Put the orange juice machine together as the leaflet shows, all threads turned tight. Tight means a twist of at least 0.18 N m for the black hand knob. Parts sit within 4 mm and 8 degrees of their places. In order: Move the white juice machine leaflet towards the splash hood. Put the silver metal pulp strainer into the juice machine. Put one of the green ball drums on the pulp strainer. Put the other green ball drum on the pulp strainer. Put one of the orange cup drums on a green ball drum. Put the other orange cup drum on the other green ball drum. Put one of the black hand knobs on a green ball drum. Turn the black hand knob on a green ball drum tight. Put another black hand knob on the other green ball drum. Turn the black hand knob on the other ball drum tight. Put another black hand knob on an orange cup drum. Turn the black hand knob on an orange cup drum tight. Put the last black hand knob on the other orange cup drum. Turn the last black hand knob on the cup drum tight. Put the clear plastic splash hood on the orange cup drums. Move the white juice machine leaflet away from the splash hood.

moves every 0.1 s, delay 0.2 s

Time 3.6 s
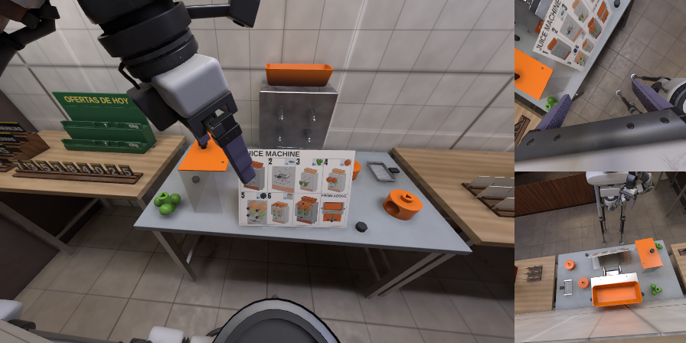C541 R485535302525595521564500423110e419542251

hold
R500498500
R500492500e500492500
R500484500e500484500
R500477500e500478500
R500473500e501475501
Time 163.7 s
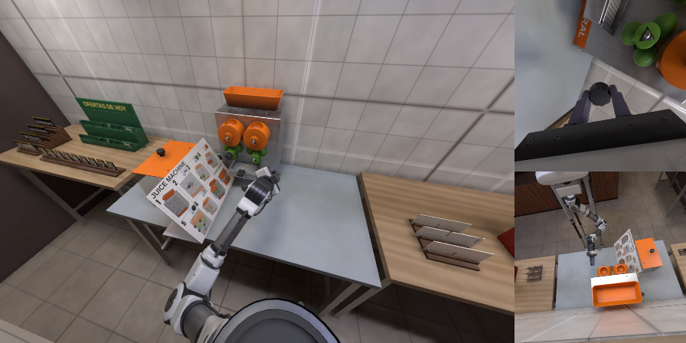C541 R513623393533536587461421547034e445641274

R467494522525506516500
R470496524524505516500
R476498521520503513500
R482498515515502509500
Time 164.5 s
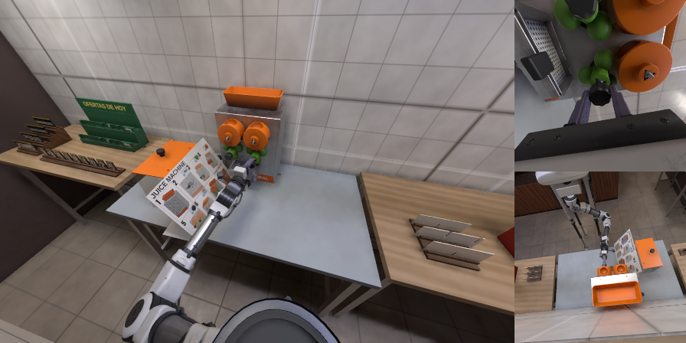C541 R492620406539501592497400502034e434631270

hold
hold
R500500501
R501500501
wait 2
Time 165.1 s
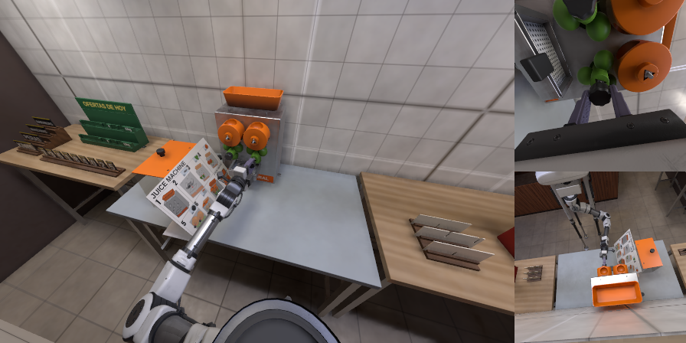C541 R492620406538500592497400502034e434632270

hold
R501499504500499500500
R502498507
R503499508500499500500
R502500507
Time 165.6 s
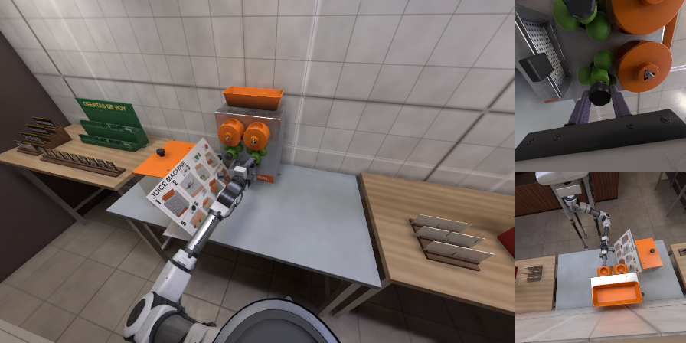C541 R492620407538500593497400502034e435632271

R501500507
R501500506
R501499506
R502499506
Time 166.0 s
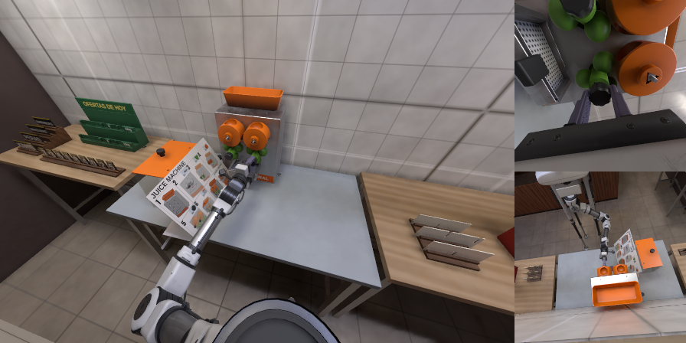C541 R493619410537501593497400502034e437633274

hold
hold
R500499502506500521500
R501500502512500543500
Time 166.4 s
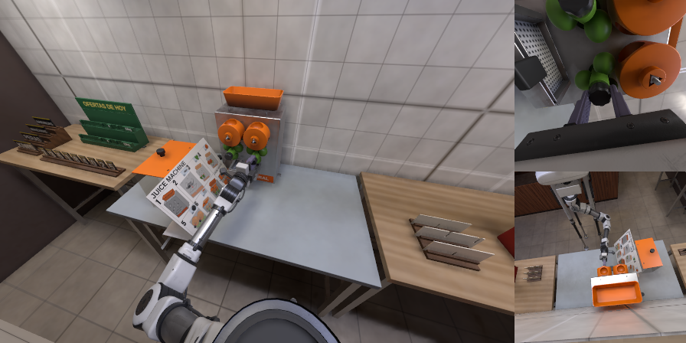C541 R494619412537501593497400502034e437632275

R501500502515500554500
R501500502515500555500
R501500503515500556500
R501500503515500556500
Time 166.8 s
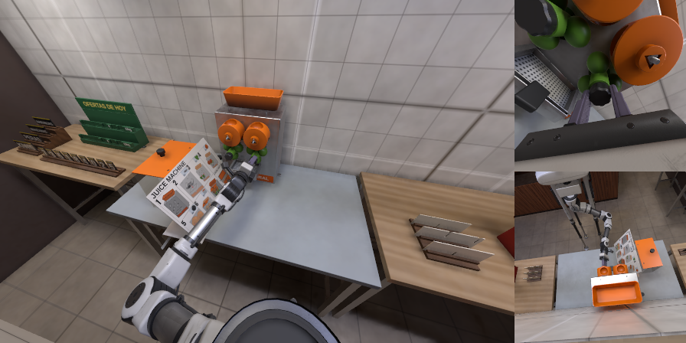C541 R494620412535506593543410490034e432624277

R501500503515500555500
R501500502515500555500e492466514
R501500502515500556500
R501500502515500556500
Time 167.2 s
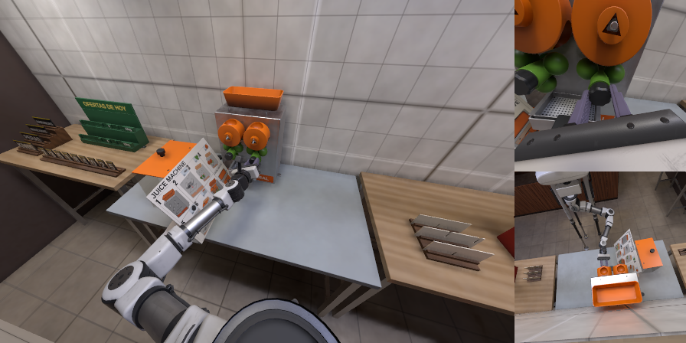C541 R493620412527512596595480476034e426608283

R502500503514500556500e499459520
R502500503514500555500
R502500502515500555500
R502500502515500556500
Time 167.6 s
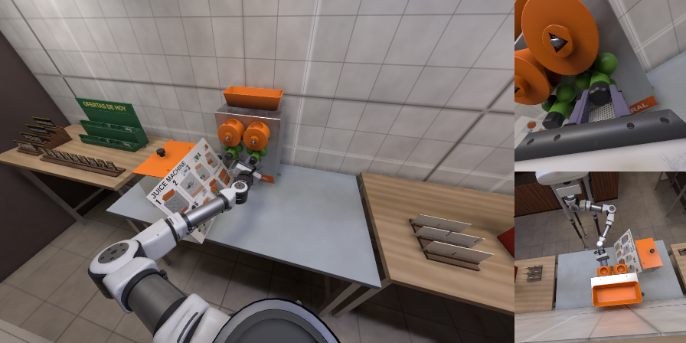C541 R493620412518509598579558480034e425592289

R502500502514500556500
R502500502513500553518
R502500502509500537500
R502500502505500520500
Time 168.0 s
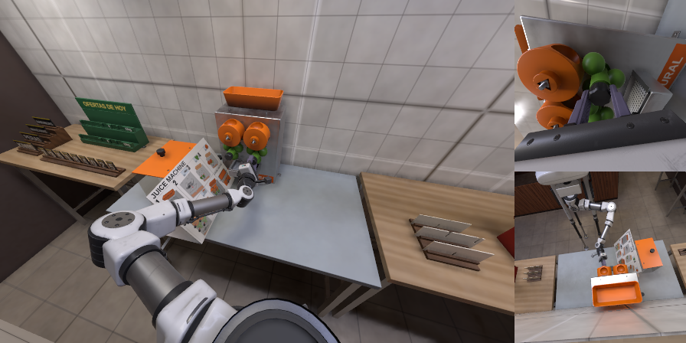C541 R493619412514501599515599497034e429575298

hold
hold
hold
hold
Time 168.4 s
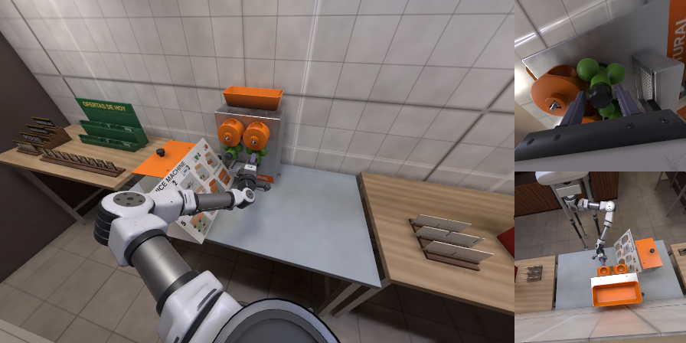C541 R493619413514497599489599504052e431572301

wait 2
R499501499499507501500
R498501497497512497500
R497501497492510478500
R500501498488504457500
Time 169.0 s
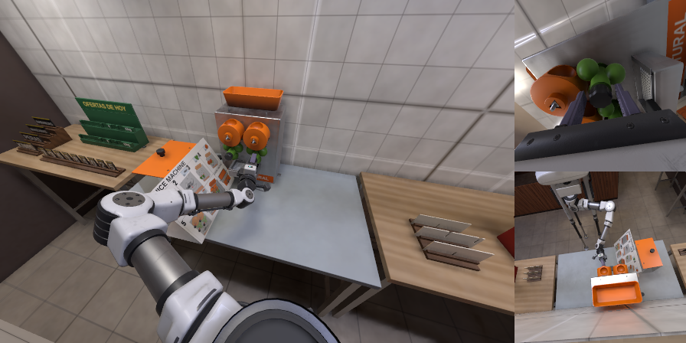C541 R493619412520499598488599504052e429572298

R501501500486501446500
R501500500485500444500
R500499500485500443500
R500500499485500443500e502557478
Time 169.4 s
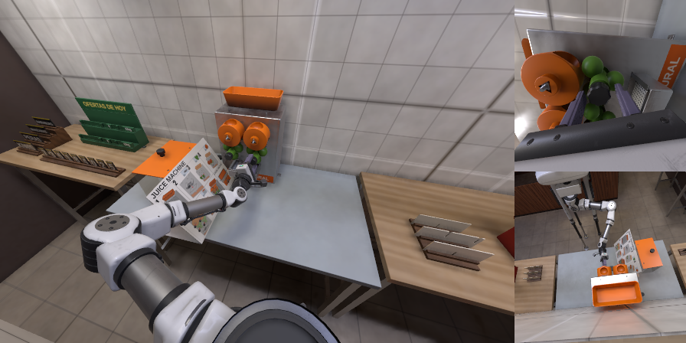C541 R493620412525501597537592490052e425584291

R500501499485500444500
R500500499485500444500
R501499500485499444500
R501500500485499444500
